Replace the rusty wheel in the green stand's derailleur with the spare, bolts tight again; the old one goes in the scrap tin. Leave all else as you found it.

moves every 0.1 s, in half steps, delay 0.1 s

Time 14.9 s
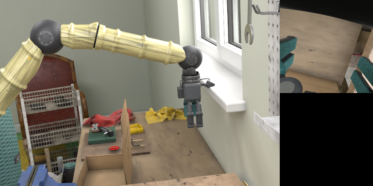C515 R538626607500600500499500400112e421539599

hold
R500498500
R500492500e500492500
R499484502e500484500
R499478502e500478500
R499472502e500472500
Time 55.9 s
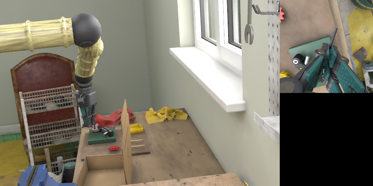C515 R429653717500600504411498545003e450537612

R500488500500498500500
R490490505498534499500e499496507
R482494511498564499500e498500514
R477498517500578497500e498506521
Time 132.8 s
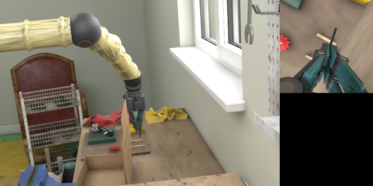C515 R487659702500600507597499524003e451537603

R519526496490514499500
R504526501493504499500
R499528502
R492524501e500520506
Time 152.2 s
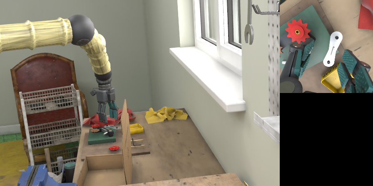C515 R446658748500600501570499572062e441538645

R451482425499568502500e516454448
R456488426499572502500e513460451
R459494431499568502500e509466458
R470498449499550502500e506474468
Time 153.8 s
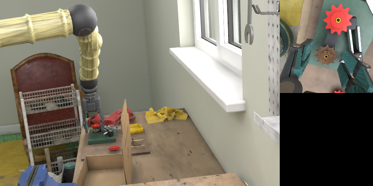C515 R432663725500600500600500508062e445530632

hold
R500500500500500500460
R500500500500500500460
R500500500500500500460
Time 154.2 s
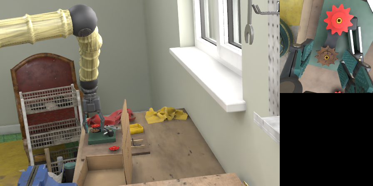C515 R432663725500600500600500508058e445530632

R500500500500500500490
R500498500500500500490
R500498500500500500490
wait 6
R499496502
R500490500
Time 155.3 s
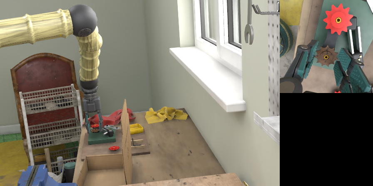C515 R432663725500600500600500508045e445530632

R507480504500498500500
R519474508500496500500
R549478523500490500500e501506498
R572488535500482500500e500522506
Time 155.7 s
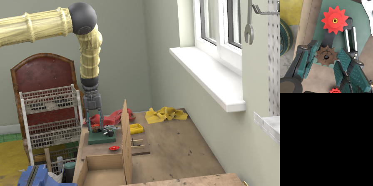C515 R434659726500600500600500509045e445528631

R589498544500478500500e497530516
R596502547501478498500e494536529
R596508547501480498500e491542532
R596512547501484498500e490548536
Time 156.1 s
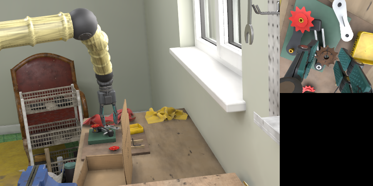C515 R453658735500600499597501524045e445535635

R590516542e485552542
R578518537
R559512529503498497500
R534510518
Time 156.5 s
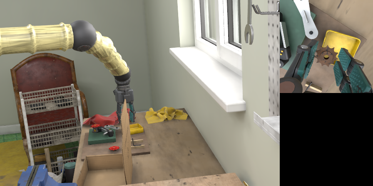C515 R472662744499600499595501531045e441546644

R516504509
hold
hold
hold
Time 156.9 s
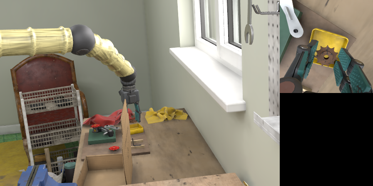C515 R477663746500600500595500532045e440549647

hold
R500512500
R500526500
R499534502
R500534500e495526506
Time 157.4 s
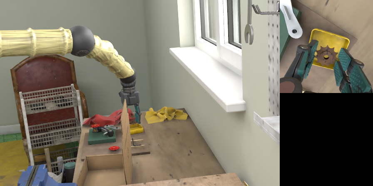C515 R477666746500600500595500532045e439551648

R498530499e496524502
R500520500e497520503
R502510501
R498506499500500500510
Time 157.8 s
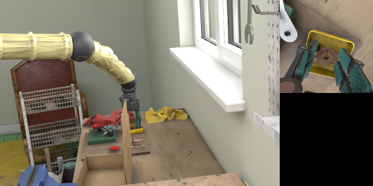C515 R477672747500600500595500532045e438556649

R498502499500500500506
hold
hold
hold
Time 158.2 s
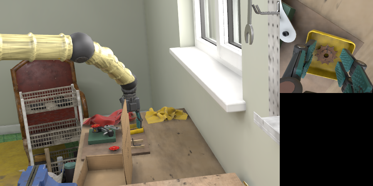C515 R477673746500600500595500532051e438556649

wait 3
R500490500
R498480499
R495466490
R491456477
